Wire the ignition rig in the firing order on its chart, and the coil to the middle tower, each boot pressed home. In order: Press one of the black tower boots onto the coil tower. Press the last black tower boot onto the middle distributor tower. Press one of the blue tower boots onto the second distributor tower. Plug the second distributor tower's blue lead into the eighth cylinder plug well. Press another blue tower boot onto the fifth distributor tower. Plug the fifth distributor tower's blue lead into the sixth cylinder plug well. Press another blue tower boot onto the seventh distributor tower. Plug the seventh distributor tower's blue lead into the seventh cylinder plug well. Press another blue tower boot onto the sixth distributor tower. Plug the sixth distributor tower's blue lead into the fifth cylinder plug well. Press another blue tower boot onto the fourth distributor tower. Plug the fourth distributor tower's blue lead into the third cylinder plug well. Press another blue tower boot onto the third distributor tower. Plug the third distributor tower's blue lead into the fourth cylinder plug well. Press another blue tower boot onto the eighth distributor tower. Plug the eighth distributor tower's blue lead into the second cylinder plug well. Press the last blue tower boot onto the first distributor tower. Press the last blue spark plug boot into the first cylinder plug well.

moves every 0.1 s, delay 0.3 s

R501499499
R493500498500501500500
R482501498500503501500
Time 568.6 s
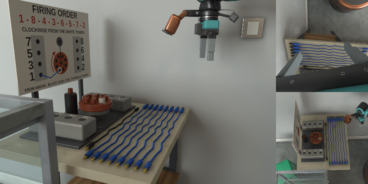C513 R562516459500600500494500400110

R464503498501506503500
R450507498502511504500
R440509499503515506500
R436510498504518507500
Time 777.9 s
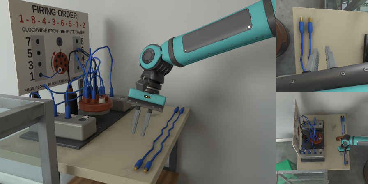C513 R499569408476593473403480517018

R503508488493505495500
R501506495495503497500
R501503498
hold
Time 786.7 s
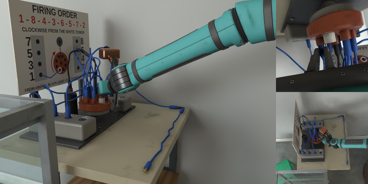C513 R466553481460539583410500457012

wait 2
R501497499499500500500
R501496499
hold
R501495499
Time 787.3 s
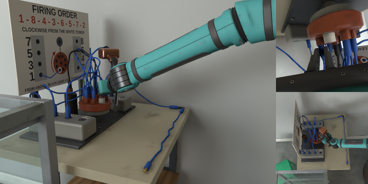C513 R466553481461541582410501457012

hold
hold
R501498499500500500500
hold
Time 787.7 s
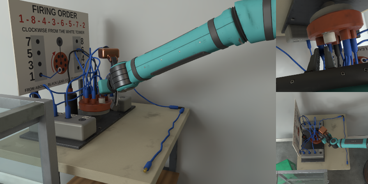C513 R466553481461542582410500457012

hold
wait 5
R501498499500500500510
R501498499500500500506
hold
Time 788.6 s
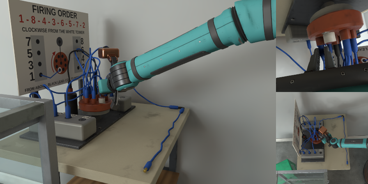C513 R465553481461543582410500457012

R503497496
R507495491500499499500
R512494488499499497500
R518496488498499494500
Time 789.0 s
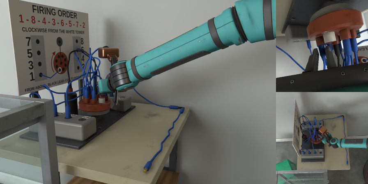C513 R466553481461543582410500457018

R524500493497500489500
R532505499497501484500
R537508504496501480500
R541510507495501479519
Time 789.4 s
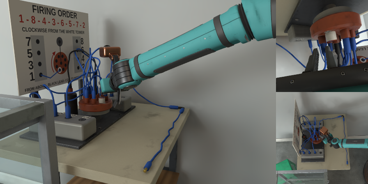C513 R469552478462545581410503456018

R542510507494499478500
R544510507494498478500
R545509505494496478500
R546508503494494478500
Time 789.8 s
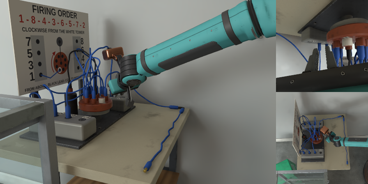C513 R480555479473555579412520456024

R546507501494492478500
R545506500494491479500
R544505501493490480500
R542505502493489480500
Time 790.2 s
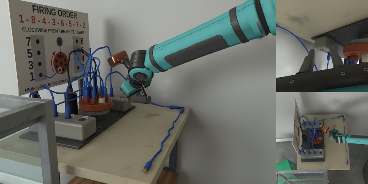C513 R495559481486566574422538451037

R542505504492488481500
R541506505492488481500
R540506508491488482500
R538507511490487483500
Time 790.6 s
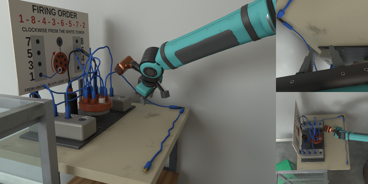C513 R510561482495574567440551439037

R536507515489487484500
R534508519489487484500
R531508523488487484500
R529507527488487484500
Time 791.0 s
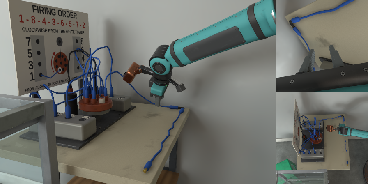C513 R524564484502581559462555426037

R526506531487487485500
R522505535487487485500
R518503538487488485500
R514502542488488484500
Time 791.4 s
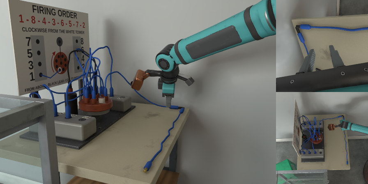C513 R535567492509587548485548414037

R510500545488488484500
R508500548489488484500
R505501545490489485500
R503502539493491486500
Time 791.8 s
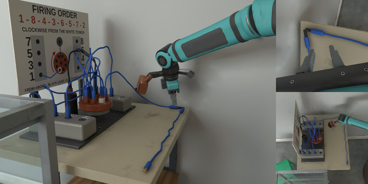C513 R542569505519591536507535407037

R501504528496494490500
R500505518499497494500
R500505510500499497500
hold
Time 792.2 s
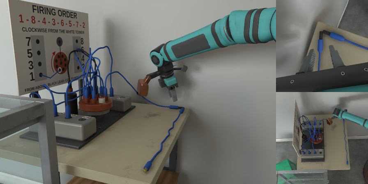C513 R543570521531591527525520405037

hold
hold
R501499499
R502503498499500500500
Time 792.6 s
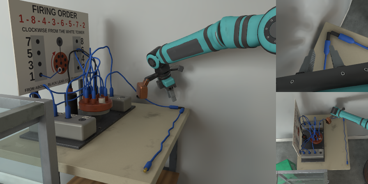C513 R543572526536589527528517406037

R504508497496499500500
R506514495494499500500
R507518495493499500500
R505519496494500500500
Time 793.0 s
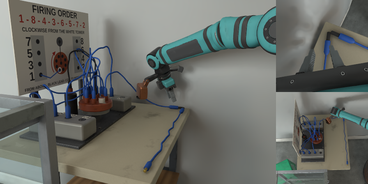C513 R543573526536589526528517406037

R502517498
R500513499499500500500
R500508500
hold
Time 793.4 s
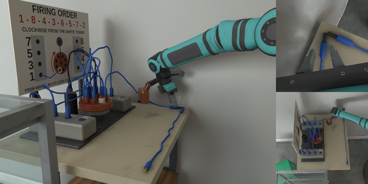C513 R545579525536591520529509405037

R501501499
hold
R501499499500500500462
hold
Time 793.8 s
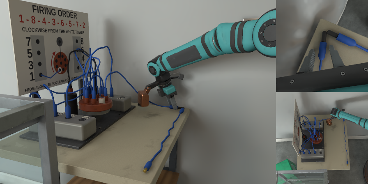C513 R545582525536591520529509405037

hold
hold
hold
hold
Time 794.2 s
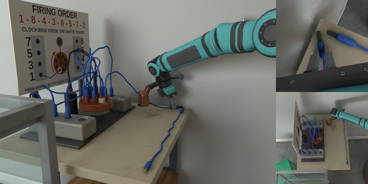C513 R545582525536591520529509405012

R501489498500500502500
R501479497500501505500
R500464495500502510500
R498453492500502514500
R493442489500502518500
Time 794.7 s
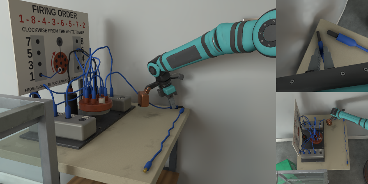C513 R545582525536591520529509405010

R489437486499502520500
R483435484499502522500
R477437484499502523500
R468441484499501524500
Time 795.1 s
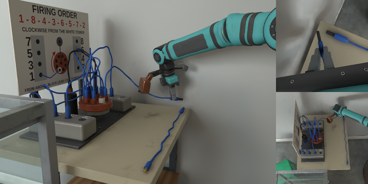C513 R544568523523596519526513404010

R460445484499501524500
R452450485498500525500
R445455487498500524500
R439460488497500524500
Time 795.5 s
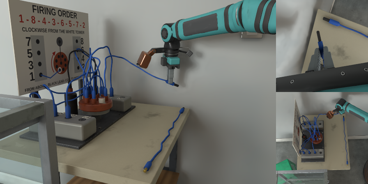C513 R536547518497598518519518403010

R436463490497500524500
R437465491496500524500
R440469493495501524500
R452485498493502524500
